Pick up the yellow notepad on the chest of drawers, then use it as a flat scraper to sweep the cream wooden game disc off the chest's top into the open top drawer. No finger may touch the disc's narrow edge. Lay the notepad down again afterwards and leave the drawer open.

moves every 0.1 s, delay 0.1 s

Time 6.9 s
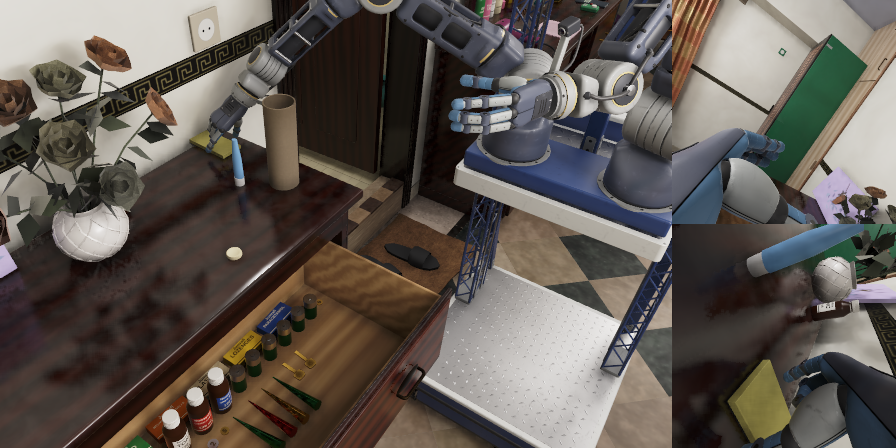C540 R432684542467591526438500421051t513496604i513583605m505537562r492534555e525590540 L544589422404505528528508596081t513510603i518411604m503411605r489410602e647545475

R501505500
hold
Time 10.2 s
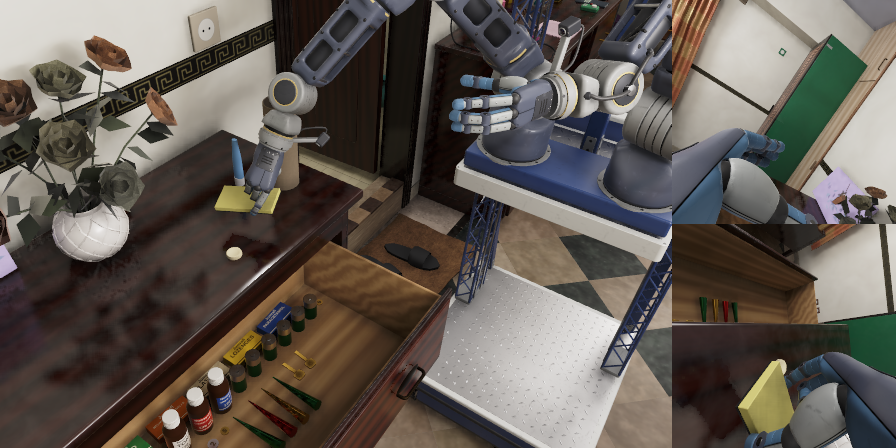C540 R465671468469592525478518404037t512505605i513571605m505538553r491535547e541569500 L544589422404505528528508596081t513510603i518411604m503411605r489410602e647544475

R514510486
R509506492
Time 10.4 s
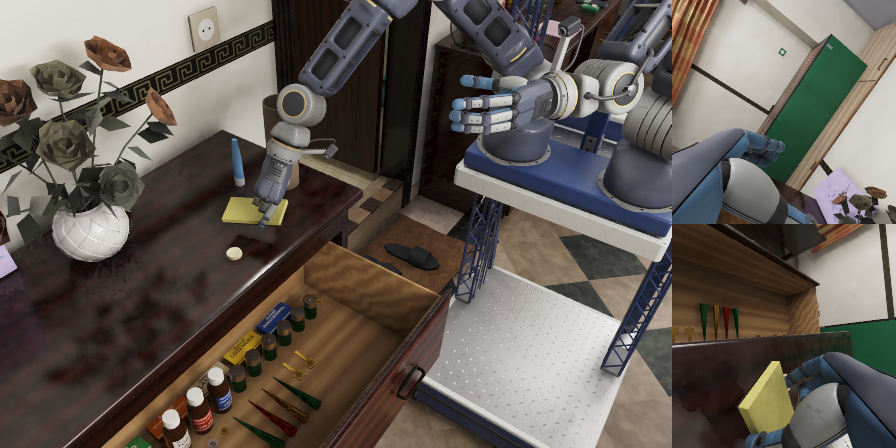C540 R468674463467591524479518404037t512505605i513571605m505538553r491535547e541570500 L544589422404505528528508596081t513510603i518411604m503411605r489410602e647544475

R504502497499499500500
hold
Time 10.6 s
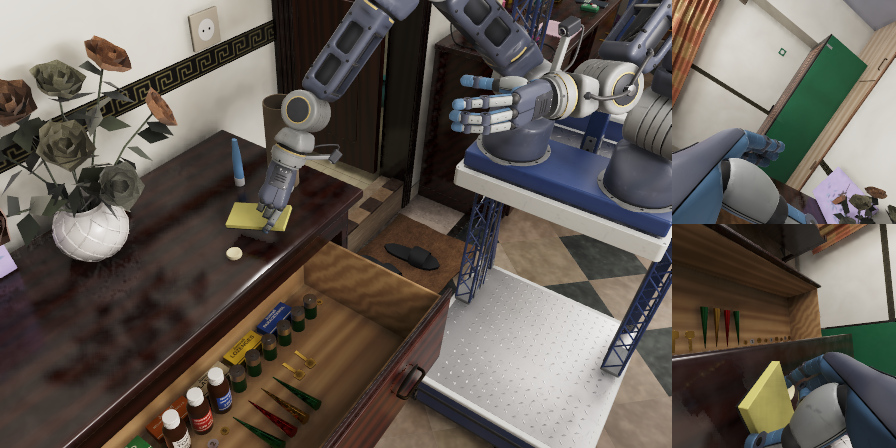C540 R470676462468592524479518404037t512505605i513571605m505538553r491535547e541570500 L544589422404505528528508596081t513510603i518411604m503411605r489410602e647544475

hold
hold
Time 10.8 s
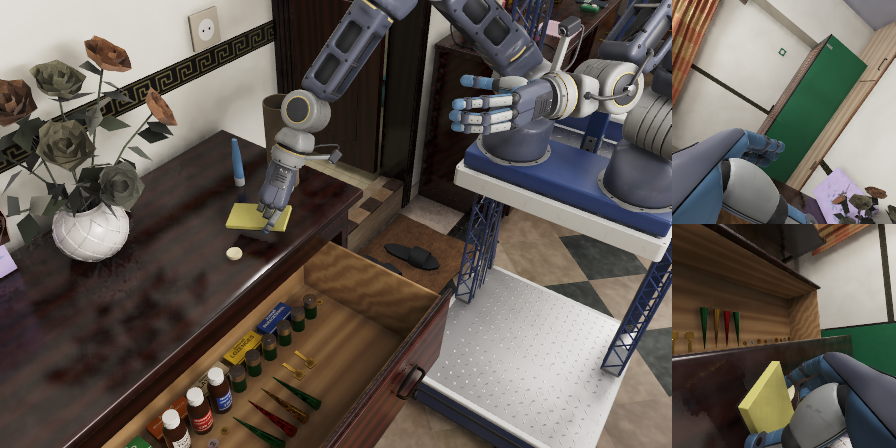C540 R470676462467592523480517404037t512505605i513571605m505538553r491535547e540570501 L544589422404505528528508596081t513510603i518411604m503411605r489410602e647544475

R501509499501500503500
R501518496501501506500
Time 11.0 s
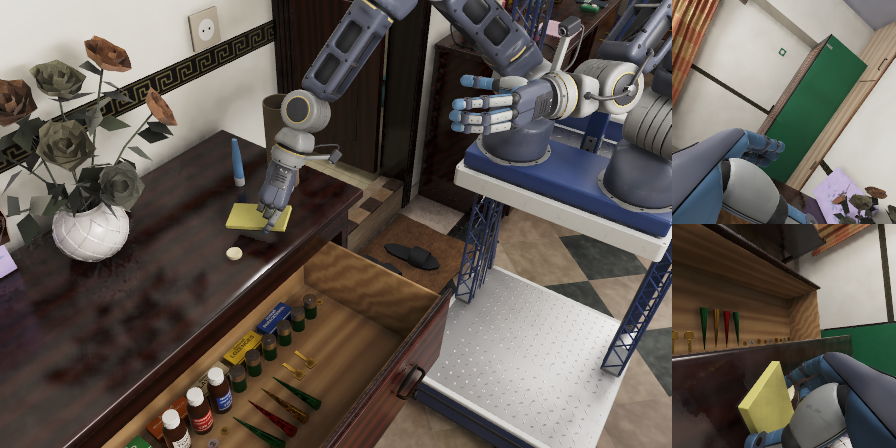C540 R470676462467591523480517404037t512505605i513571605m505538553r491535547e540570501 L544589422404505528528508596081t513510603i518411604m503411605r489410602e647544475

R500518491
R498513485500500502500
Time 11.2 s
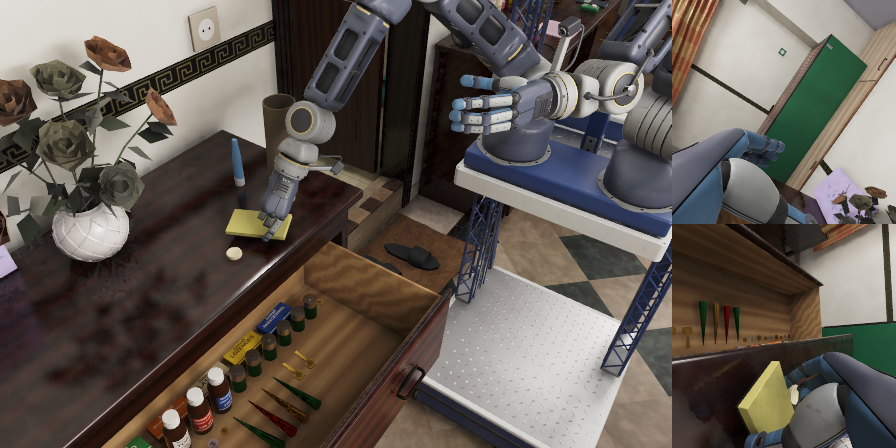C540 R470681461463590524478517404037t512505605i513571605m505538553r491535547e537573504 L544589422404505528528508596081t513510603i518411604m503411605r489410602e647544475

R497506478
R495501474500500501500t502523497r500501500
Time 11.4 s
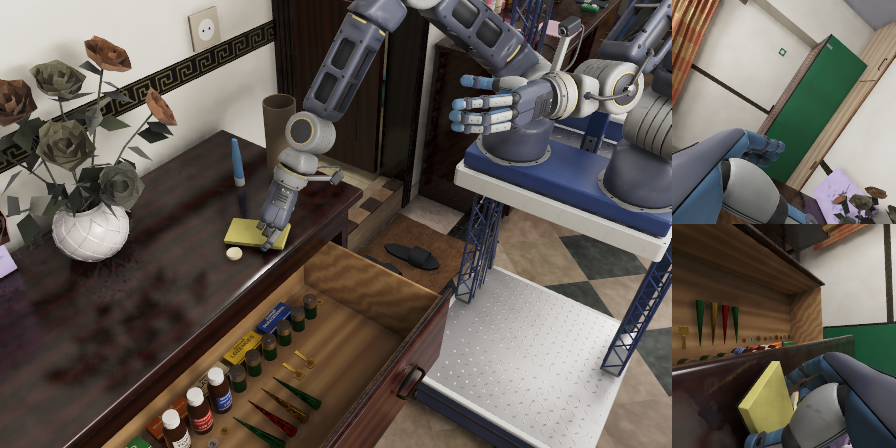C540 R469684456462589524478517404037t512505605i513571605m505538553r491535547e534576503 L544589422404505528528508596081t513510603i518411604m503411605r489410602e647544475

R495499471e508508462
R494499471500499501500e510509461
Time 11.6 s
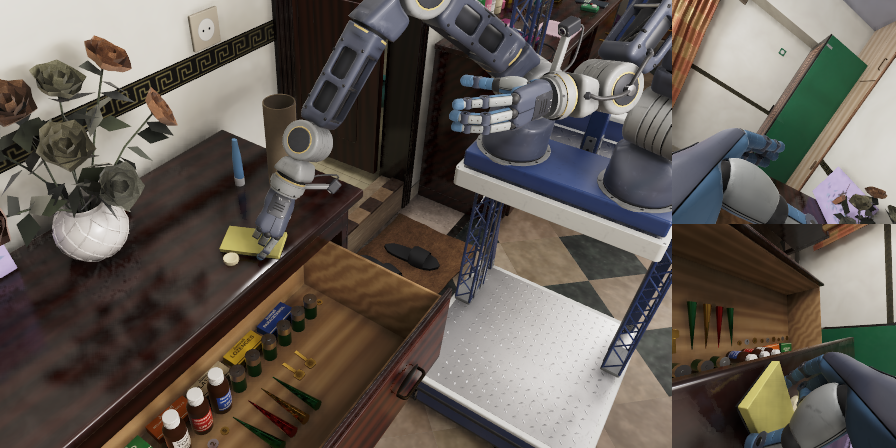C540 R468684450462589524478517404037t513505605i513572605m505538553r491536547e535577497 L544589422404505528528508596081t513510603i518411604m503411605r489410602e647544475

R494498471500497501500e508511466
R494498471500495500500
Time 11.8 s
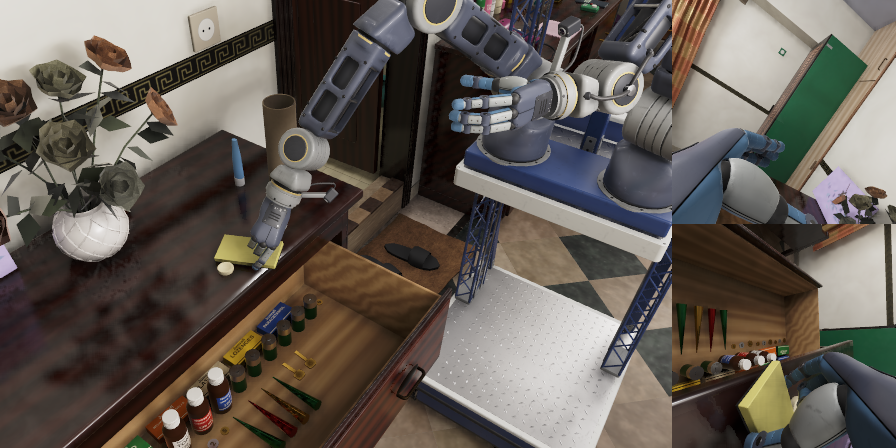C540 R466684444461589524479517404037t513505604i513572605m505538553r491536547e537579488 L544589422404505528528508596081t513510603i518411604m503411605r489410602e647545475

R494499471500493500500
R494499472500492500500
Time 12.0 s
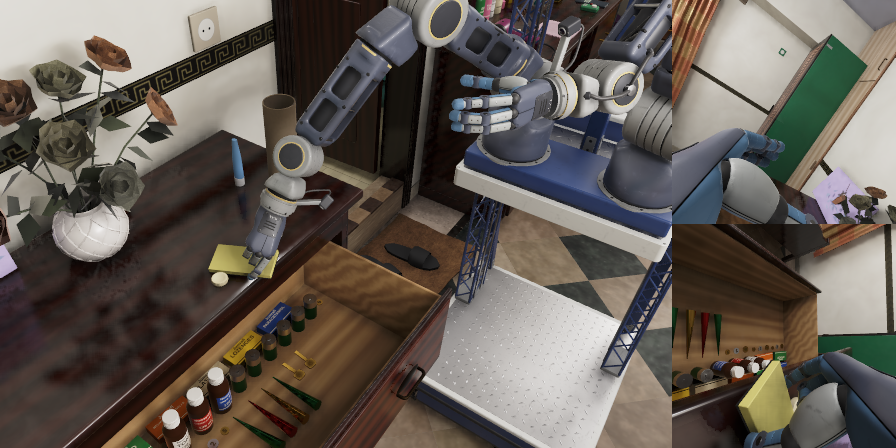C540 R464684437460589522483517403037t513505604i513572605m505538553r491536547e539582482 L544589422404505528528508596081t513510603i518411604m503411605r489410602e647545475

R495499472500492500500
R496499471500493501500
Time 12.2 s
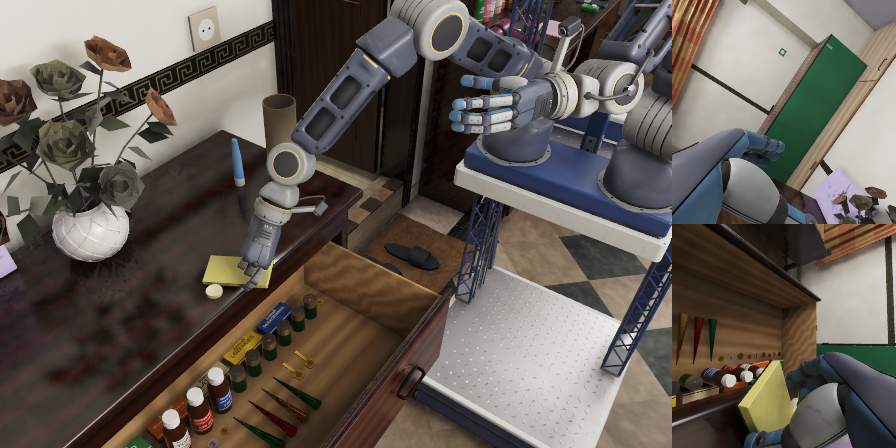C540 R463684431459589520490517402037t513505604i513572605m505538553r491536547e539585477 L544589422404505528528508596081t513510603i518411604m503411605r489410602e647545475

R498498471499496501500
R499498470499498500500
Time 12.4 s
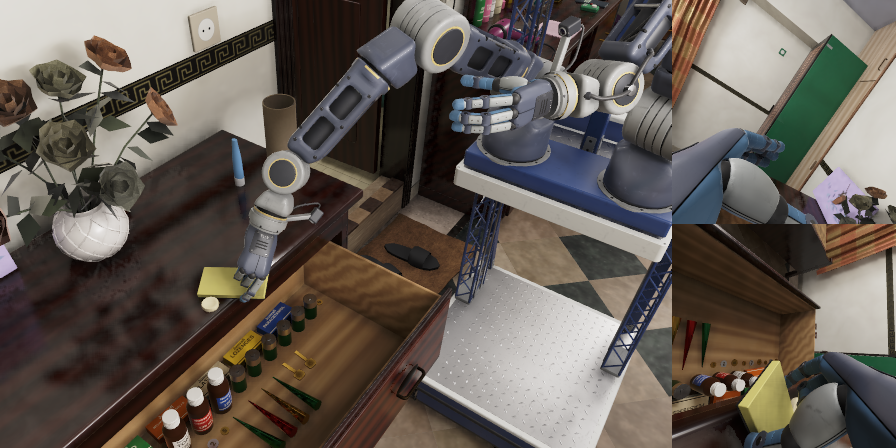C540 R462684424458589518494517402037t513505604i513572605m505538553r491536547e539589474 L544589422404505528528508596081t513510603i518411604m503411605r489410602e647545475

R499499470
R500499471
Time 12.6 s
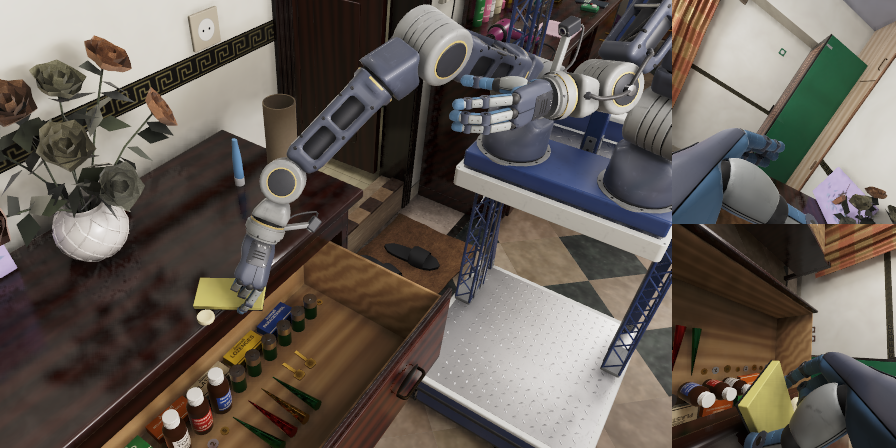C540 R462684417458589517495517402037t513505604i513572605m505538553r491536547e540592470 L544589422404505528528508596081t513510603i518411604m503411605r489410602e647545475

R500499474
R500499478
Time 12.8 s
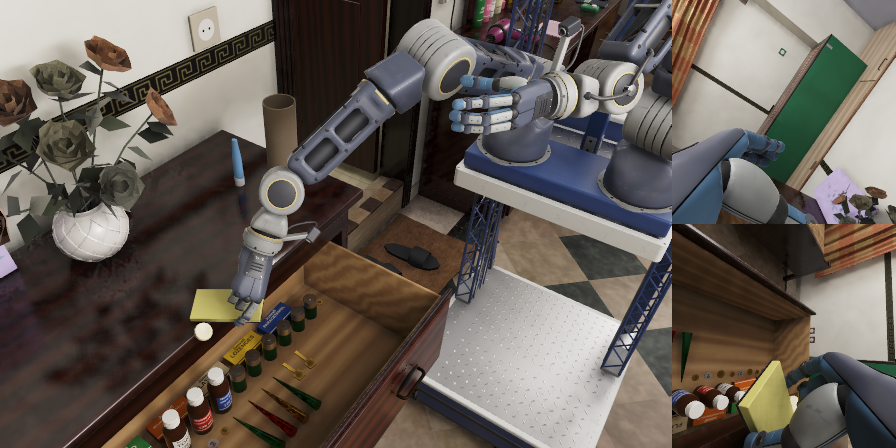C540 R462684411458589517495517402037t513505604i513572605m505538553r491536547e541596465 L544589422404505528528508596081t513510603i518411604m503411605r489410602e647545475

R500499487
hold
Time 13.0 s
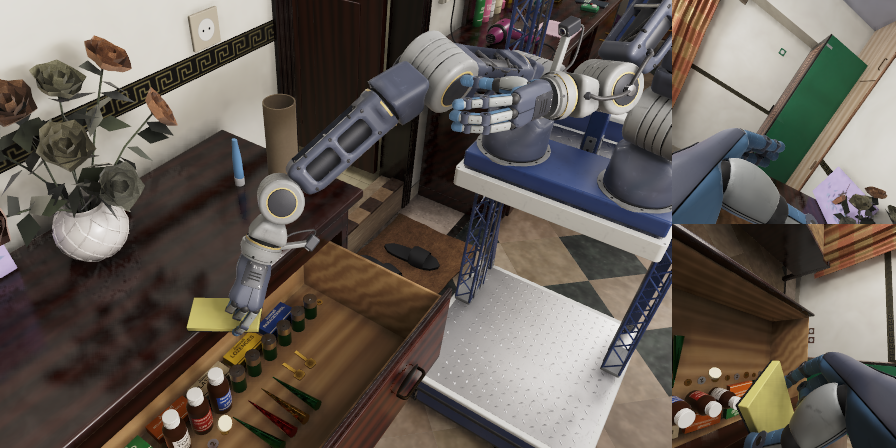C540 R461684406458589517495517402037t513505604i513572605m505538553r491536547e542600462 L544589422404505528528508596081t513510603i518411604m503411605r489410602e647545475

R500498501
hold
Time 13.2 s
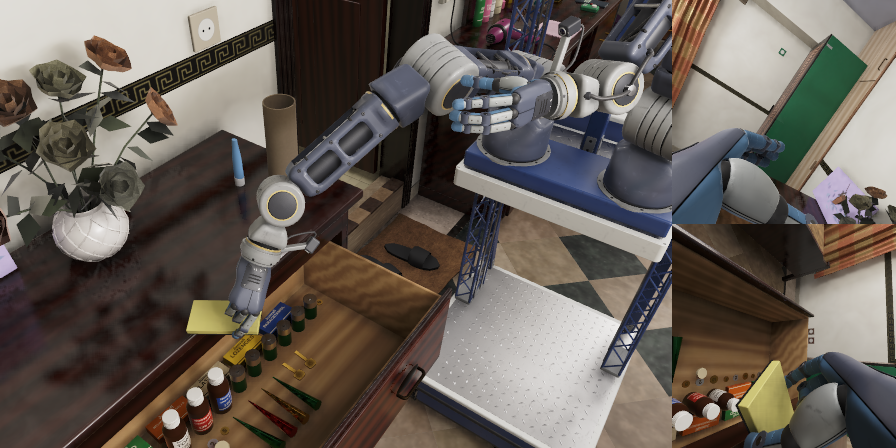C540 R461684406458589517495517402037t513505604i513572605m505538553r491536547e542601461 L544589422404505528528508596081t513510603i518411604m503411605r489410602e647545475

hold
hold
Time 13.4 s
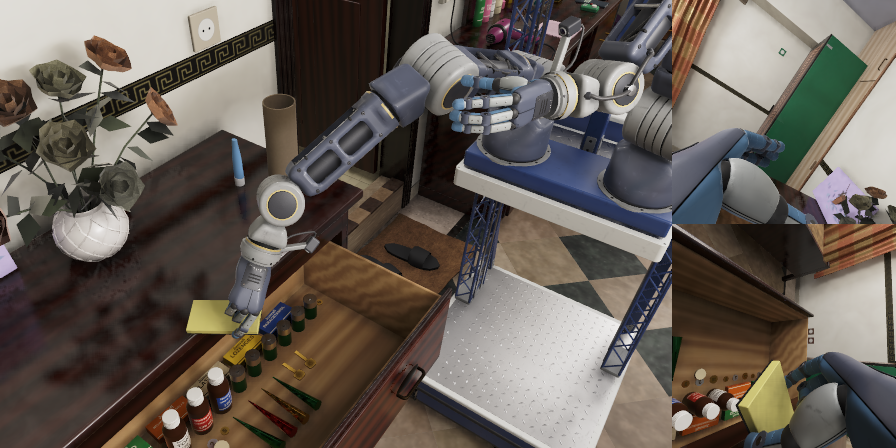C540 R461684406458589517495517401037t513505604i513572605m505538553r491536547e542601461 L544589422404505528528508596081t513510603i518411604m503411605r489410602e647545475

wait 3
R497492503499501500500
R493487507498502501500
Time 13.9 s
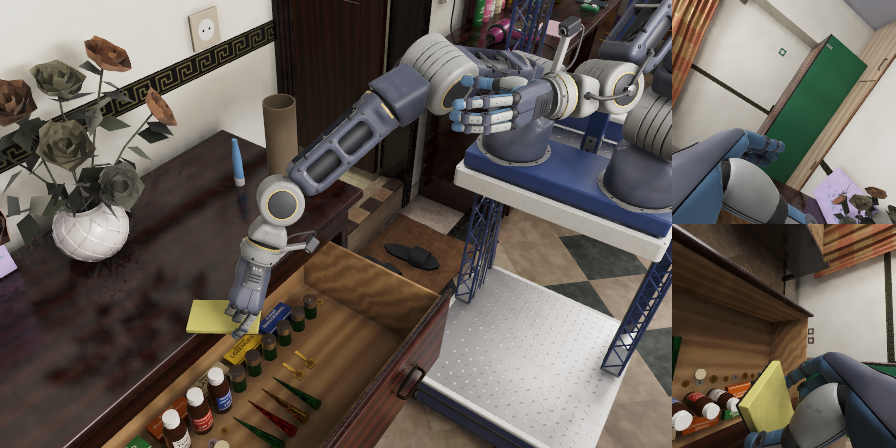C540 R461684406458589517495516401037t513505604i513572605m505538553r491536547e542601461 L544589422404505528528508596081t513510603i518411604m503411605r489410602e647545475

R485488514496505503500
R477493519495508503500t500522498
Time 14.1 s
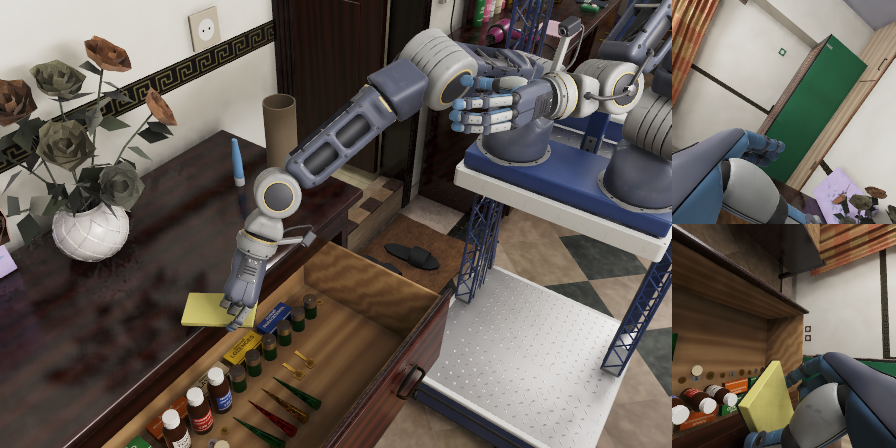C540 R459681408457589516493514401037t513505604i513572605m505538553r491536547e542599463 L544589422404505528528508596081t513510603i518411604m503411605r489410602e647545475

R471498525493510504500
R471503527493511504500e484503517
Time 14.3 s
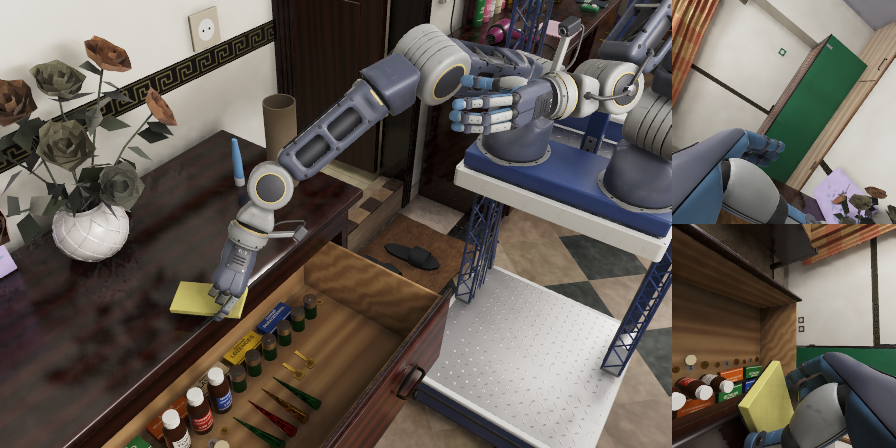C540 R453680412456589515485510402037t513505604i513572605m505538553r491536547e539599465 L544589422404505528528508596081t513510603i518411604m503411605r489410602e647545475

R475507525494510503500e485507514
R482511518495508503500
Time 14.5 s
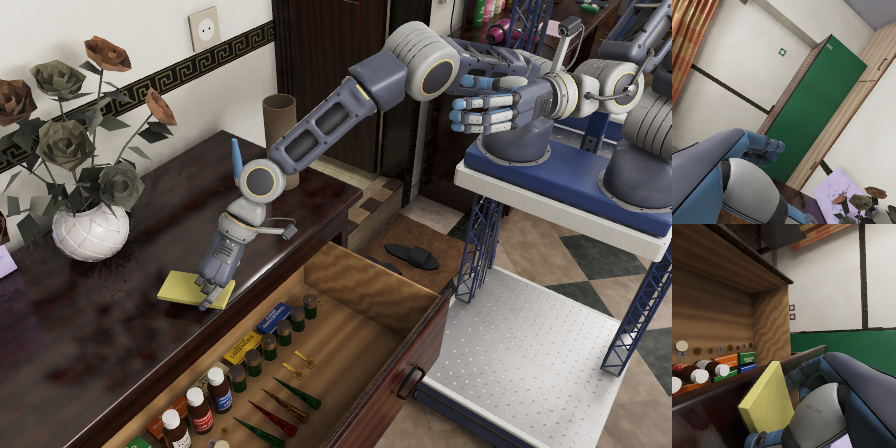C540 R446681418455588514477504403037t512505604i513571605m505538553r491536547e536599469 L544589422404505528528508596081t513510603i518411604m503411605r489410602e647544475

R489512512497505502500
R495510506
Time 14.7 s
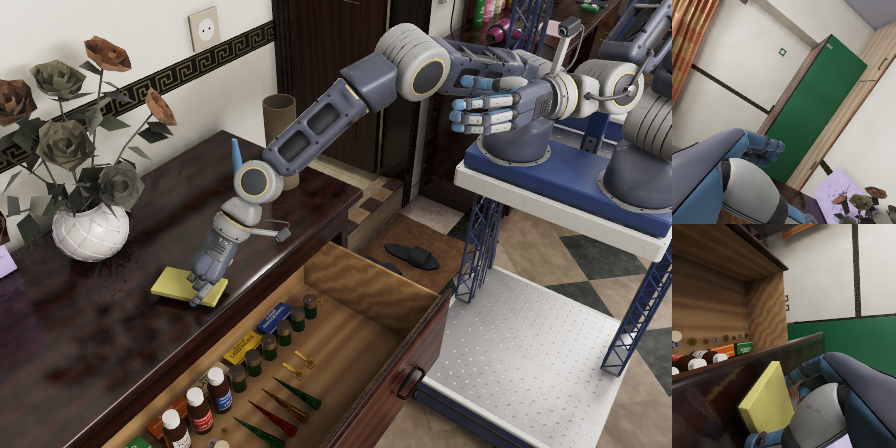C540 R443684422454588514472500404037t512505604i513571605m505538553r491536547e533601472 L544589422404505528528508596081t513510603i518411604m503411605r489410602e647545475

R499505502499501500500
hold
